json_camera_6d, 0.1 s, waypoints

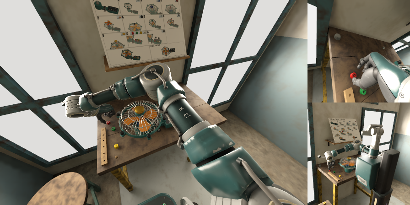R -271 94 599, 1 75 66, 33 -63 71, 19, tips 15 23 125, 15 70 125, 6 43 74, -10 40 66, -22 39 60. Base. Head -21 43. Camera 498, -2 -75 -66
{"arm": {"position": [-0.271, 0.094, 0.599], "rotation": [-0.945, -0.207, 0.252, 0.326, -0.626, 0.708], "gripper": 0.019, "thumb": [0.015, 0.023, 0.125], "index": [0.015, 0.070, 0.125], "middle": [0.006, 0.043, 0.074], "ring": [-0.010, 0.040, 0.066], "little": [-0.022, 0.039, 0.060]}, "base": [0.000, 0.000, 0.000], "head": [-0.364, 0.759]}

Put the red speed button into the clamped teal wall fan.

{"arm": {"position": [-0.272, 0.100, 0.600], "rotation": [-0.946, -0.206, 0.251, 0.325, -0.625, 0.709], "gripper": 0.019, "thumb": [0.015, 0.023, 0.124], "index": [0.015, 0.071, 0.125], "middle": [0.006, 0.043, 0.075], "ring": [-0.010, 0.040, 0.066], "little": [-0.022, 0.039, 0.058]}, "base": [0.000, 0.000, 0.000], "head": [-0.361, 0.757]}
